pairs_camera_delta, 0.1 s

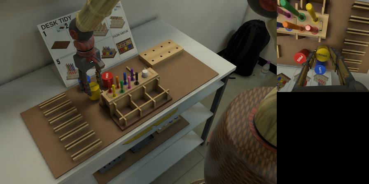R -190 -25 1018, 1 68 74, -67 55 -50, 52. Base. Camera 1604, -1 -68 -74

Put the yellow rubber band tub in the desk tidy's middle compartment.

position x=+3 y=-28 z=-41 rotation rx=+0.0 ry=+0.1 rz=+0.0 grip=-9 | base forward=+0 left=+0 turn_left=+0.0
